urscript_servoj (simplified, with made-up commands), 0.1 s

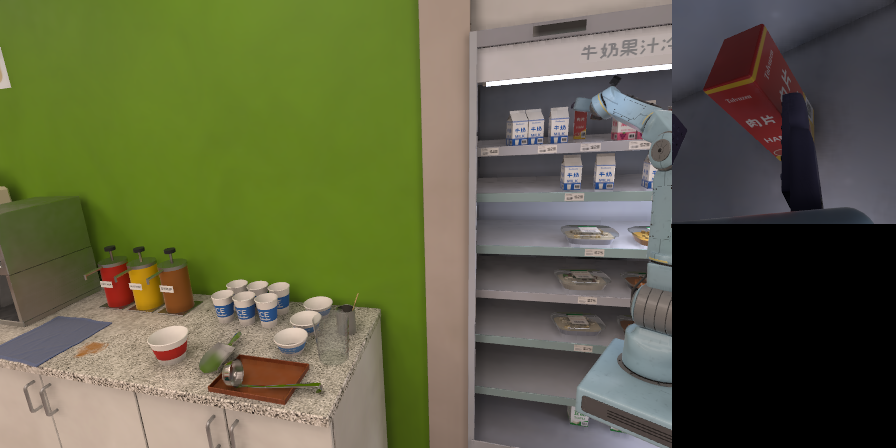R joints -85 -11 -124 67 -61 35 -135, 393 -473 728, 47 -88 -11, -87 -43 -23, 64. Torso joints 594. Base. Camera -117 1254 777, 73 -64 -25, -67 -74 -8
servoj([-1.4879, -0.1875, -2.1638, 1.1704, -1.0601, 0.6164, -2.3605])
rq_move(29)
set_torso([0.594])
set_base([0.000, 0.000, 0.0000])

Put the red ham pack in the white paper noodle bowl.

servoj([-1.5174, -0.2104, -2.1699, 1.1527, -1.1222, 0.6280, -2.3390])
